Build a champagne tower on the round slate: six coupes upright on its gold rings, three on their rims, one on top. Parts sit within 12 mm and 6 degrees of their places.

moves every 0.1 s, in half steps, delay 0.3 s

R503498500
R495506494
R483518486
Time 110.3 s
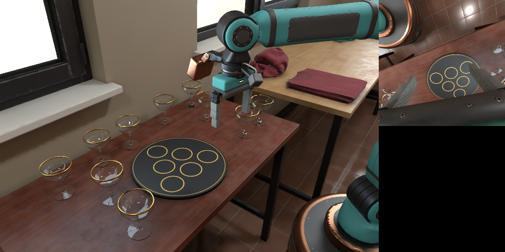C531 R529602427500600500425500434110

R463530474501494502500
R444538463504486505500
R432538458506474508500
R429536455508468509500
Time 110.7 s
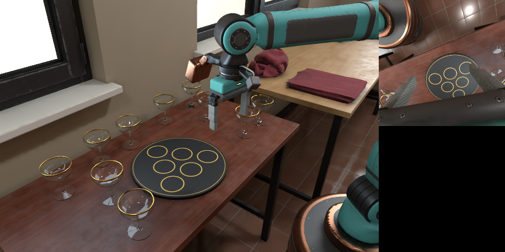C531 R526604424500600500426500433110

R433530457509462511500
R437528461507462512500
R441526463507460515500
R442526465506460513500
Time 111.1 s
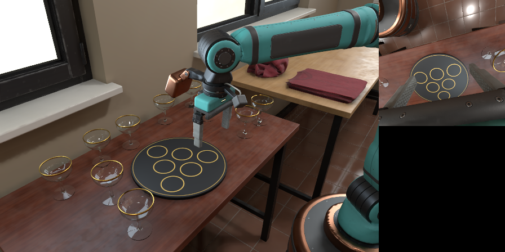C531 R514611417496600504437500423110

R445526465506460513500
R445526465504460515500
R445526465503462516500
R445524465503462516500
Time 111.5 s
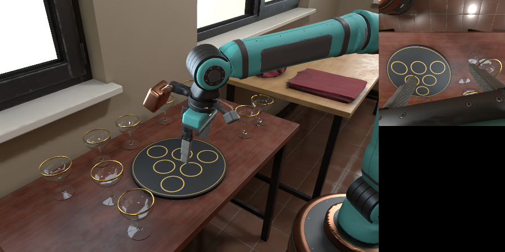C531 R501617410486599506462500408110

R444524463503462516500
R443524462503460516500
R442526457500460516500
R438530456499460514500
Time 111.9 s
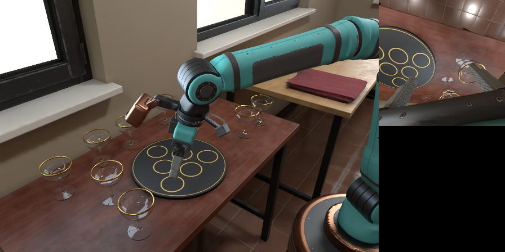C531 R491622403475597504485500401110

R435530455499462514500
R435530455497466513500
R444526460498476510500
R456522469498488507500
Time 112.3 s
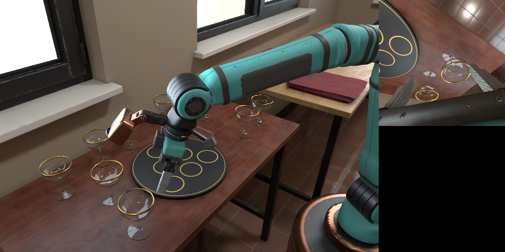C531 R479628395467594497511500401110

R473514480498496504500
hold
hold
hold
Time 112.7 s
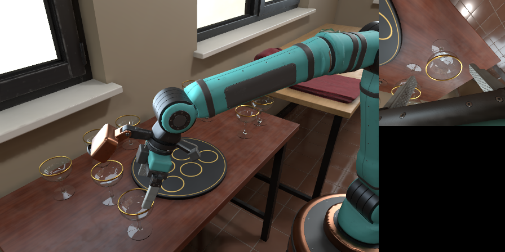C531 R470632389463593492522500402110

hold
hold
R503494500
R504494499
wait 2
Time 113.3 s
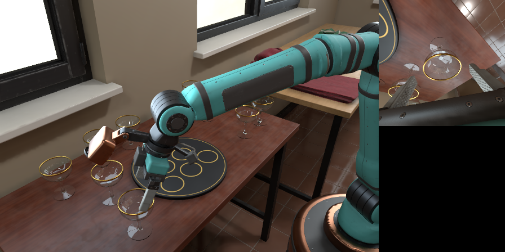C531 R470633389463593492522500402110

R503496500
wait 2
R496508498
R486524496
R478546495
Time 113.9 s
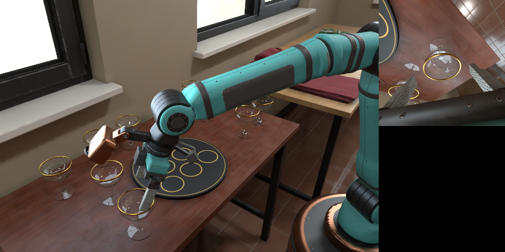C531 R470633389463593492522500402110

R475558495
R478556495
R483542496
R493522498
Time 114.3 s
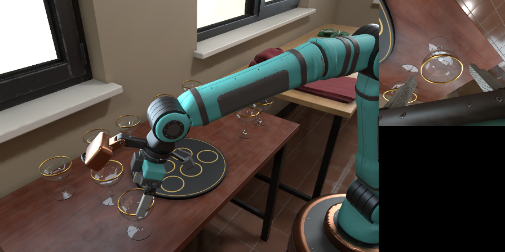C531 R466640388463593492522500402110

R499508498
hold
R502498499500500500475
R503498500
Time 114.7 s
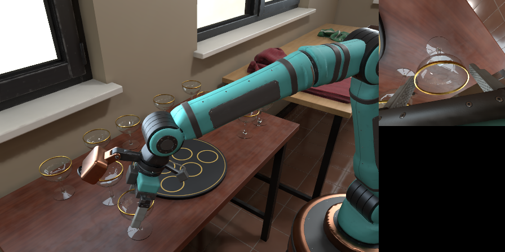C531 R464646387463593492522500402110

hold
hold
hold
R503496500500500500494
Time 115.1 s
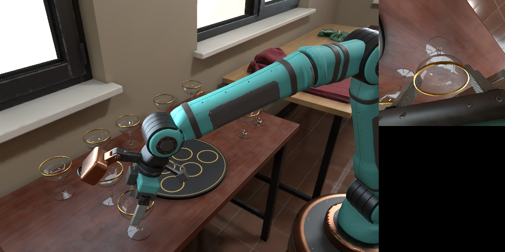C531 R464646387463593492522500402090

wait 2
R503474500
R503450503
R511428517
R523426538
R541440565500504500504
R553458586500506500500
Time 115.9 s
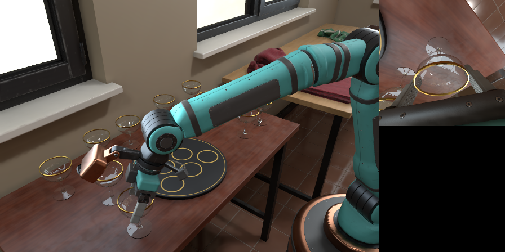C531 R464641388463593492522500402091

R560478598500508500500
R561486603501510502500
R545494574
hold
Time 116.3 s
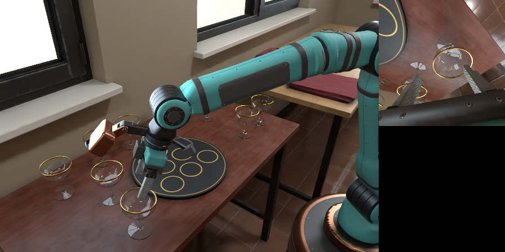C531 R469632398463593492520499402085

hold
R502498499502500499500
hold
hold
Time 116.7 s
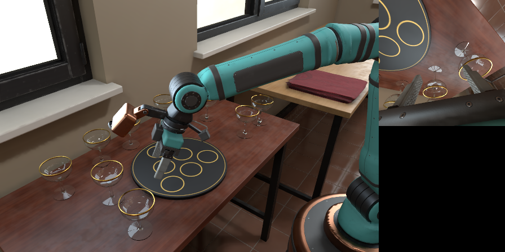C531 R478631412462592494516500401085

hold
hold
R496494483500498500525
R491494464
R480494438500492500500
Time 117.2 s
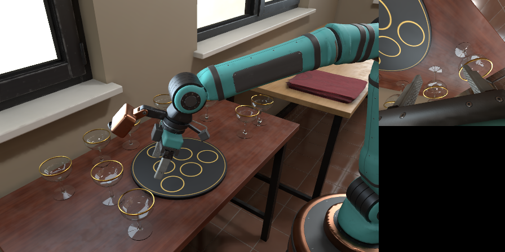C531 R477631412463593494516500401085

R475496422500486500500
R471498415500482500500
R472500419498484501500
R479506437498488501500
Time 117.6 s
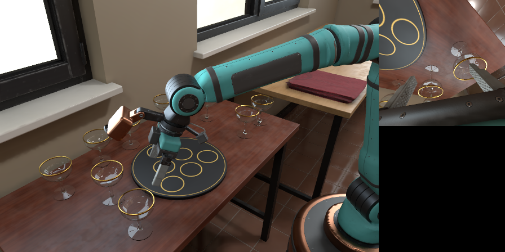C531 R475630404463593493519500402110

R487510456
R494508477
hold
hold
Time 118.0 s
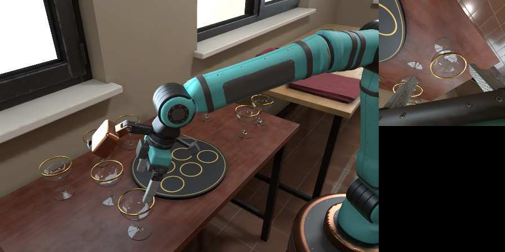C531 R470631391464593490528500404110

hold
hold
R495518497
R488538495
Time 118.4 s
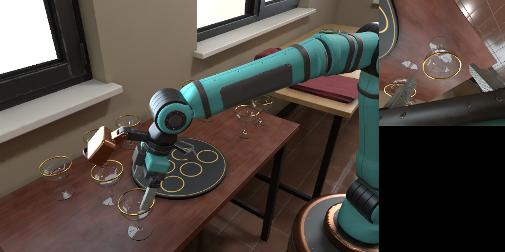C531 R469633389464593489528500404110

R480560491
R478562492
R482552494
R489534496
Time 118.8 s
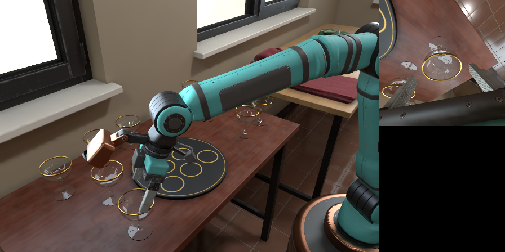C531 R468636388464593489528500404110

R496516498
hold
hold
R502496499500500500475
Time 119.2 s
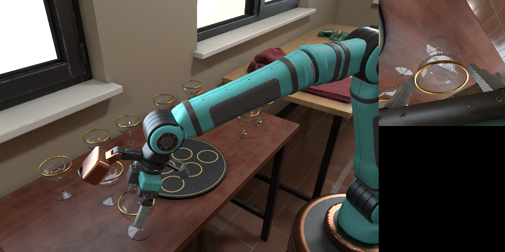C531 R464646387464593489528500404110

hold
hold
hold
hold
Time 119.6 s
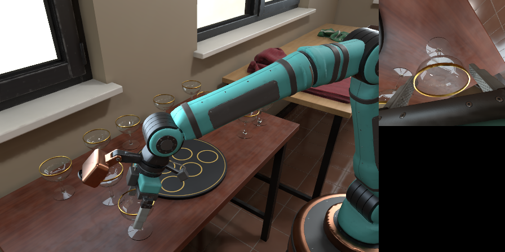C531 R464647387464593489528500404091

R503496500500500500493
hold
R503496500500500500504
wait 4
R503474500
R504450502
R512428518
R525426539
R540436568500504500500
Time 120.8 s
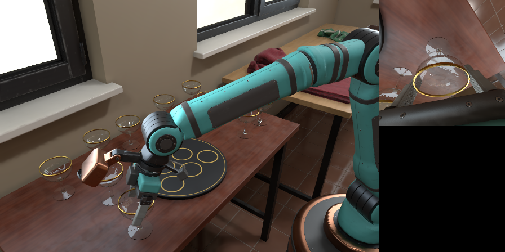C531 R464643387464593489528500404091

R553450586500508500500
R560468598500512500500
R561480603500512500500
R560490604501514502500
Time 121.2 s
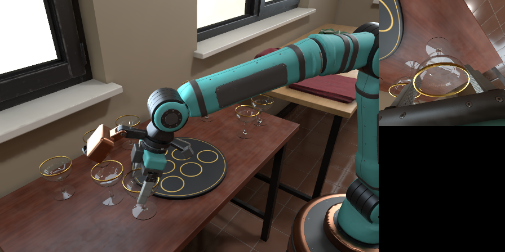C531 R470632397464593490526500403091

R561496605503516500500
R562500604502516499500
R562500604502516499500
R562498604500514500500
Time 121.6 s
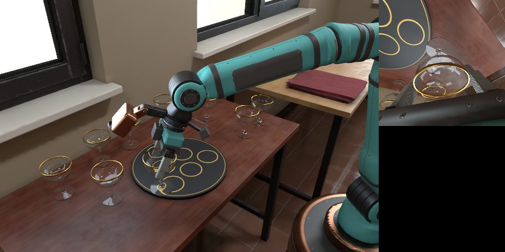C531 R480630416462592493518500402091

R561498603501514502500
R558502595500512500500
R550508583502508499500
R535516562502504499500
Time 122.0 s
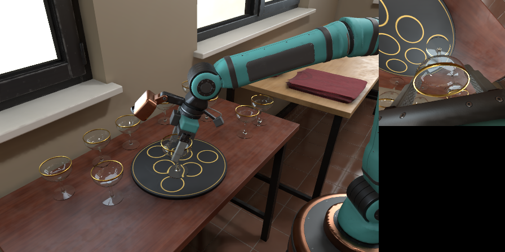C531 R491631436462592496509499400091

R524518542
R514512520
hold
hold
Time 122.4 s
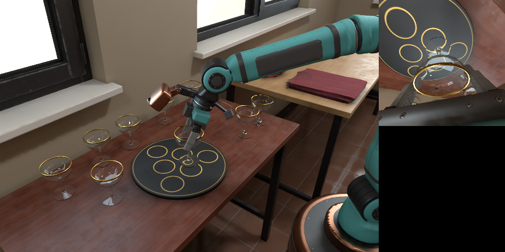C531 R498633448462593498505500400091

R503496500
hold
R503500500
R504514499
R506530501
R506540501
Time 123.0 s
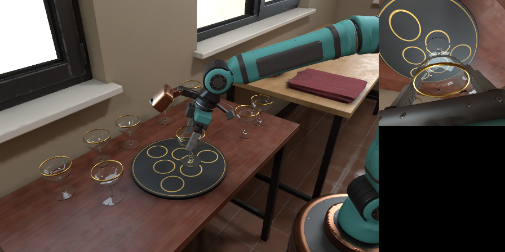C531 R499635449463593498505500400091

R503538500
R503526500
R503516500
hold
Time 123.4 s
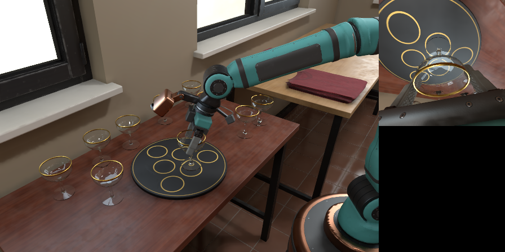C531 R499641449462593498505500400091

hold
hold
R502498499500502500515
hold
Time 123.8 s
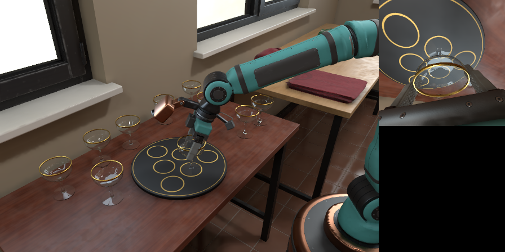C531 R499644449462593498505500400091

hold
R503498500
R503494500
R503470500
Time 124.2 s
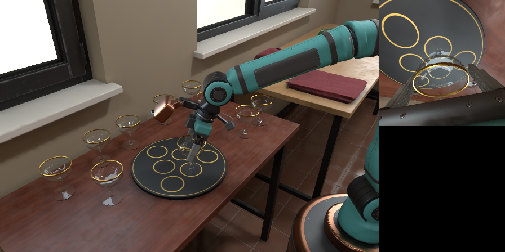C531 R499644449462593498504500400106

R503444500
R504430505
R505430512500500500504
R507428528
R513424547500504500500
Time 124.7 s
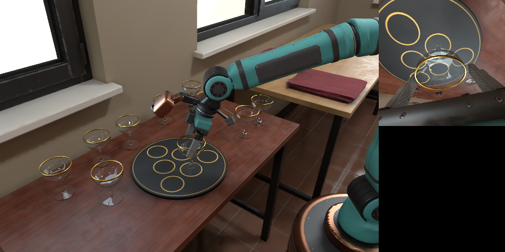C531 R499637449462593498504500400106

R521438576500510500500
R527460599500516500500
R530490615500518500500
R531506620502520499500
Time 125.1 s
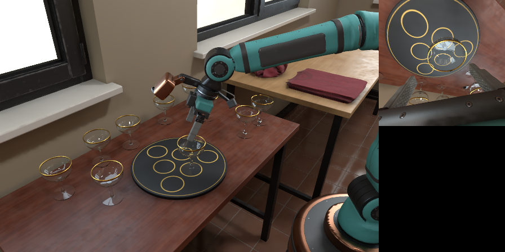C531 R501624457463593499502500400110

R531514620502522499500
R532512621502524499500
R532506621502526499500
R532502621502526499500
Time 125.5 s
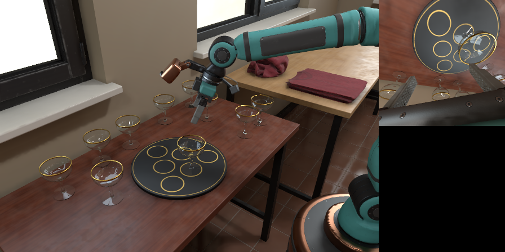C531 R506624479463593503489499401110

R532496621502526499500
R534494623502526499500
R534492623502526499500
R532496621502524499500
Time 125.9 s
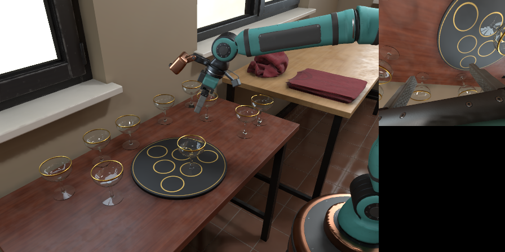C531 R510625498465593508475499403110

R532506621502522499500
R530516618502520499500
R528528606502516499500
R524536589502512499500
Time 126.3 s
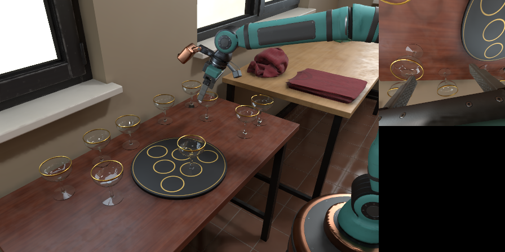C531 R517625523467593514459499409110

R518536566
R513530544
R508516522
hold
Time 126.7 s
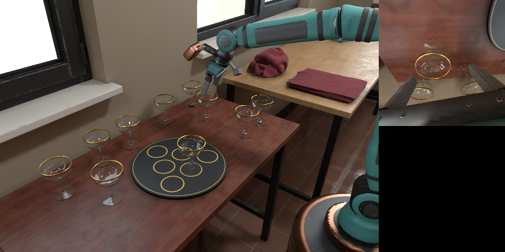C531 R521630539469594516452500412110

R501498502
hold
hold
hold
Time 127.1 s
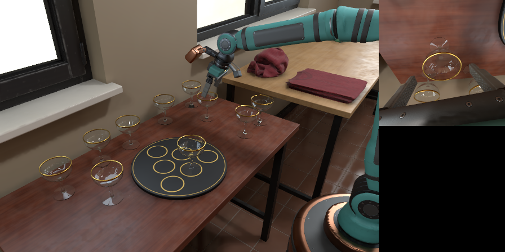C531 R521633543469594517452500412110

R496516501
R489536506
R482558510
R480562511
R485552507
R491536505
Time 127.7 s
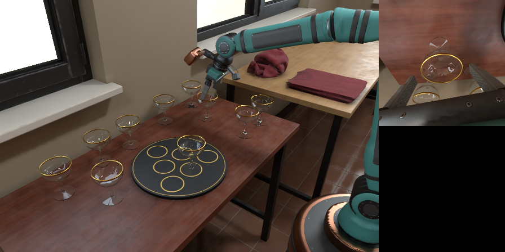C531 R520639544470594517452500412110

R497516503
hold
hold
R503496500500500500475
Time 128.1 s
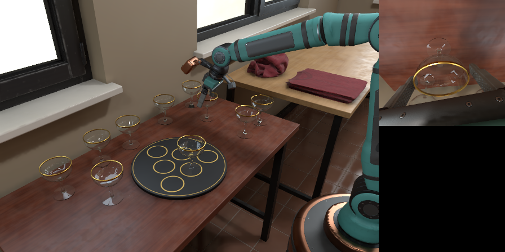C531 R517647545470594517452500412110

hold
hold
hold
hold
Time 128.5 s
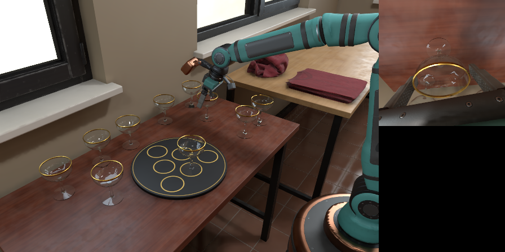C531 R517647545470594517452500412091

R502498499500500500493
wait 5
R500500500
hold
hold
R502476499
R499452496
R494428477
R486424452
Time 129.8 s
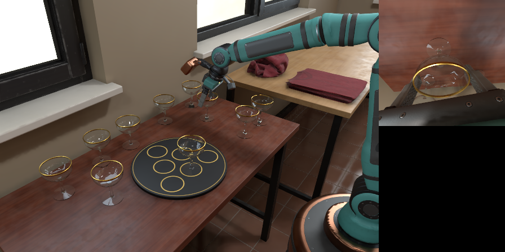C531 R517647545470594517452500412091

R474436421500502500500
R463450398
R459470384498502501500
R458482379498502501500
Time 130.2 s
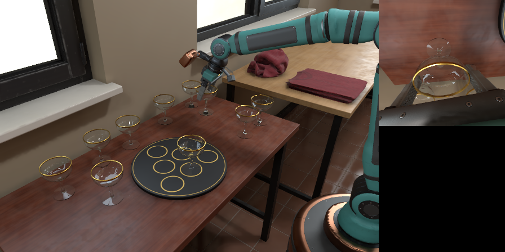C531 R515636540470594517452500413091

R459492378
R458498379500502500500
R458500379500504500500
R458500379
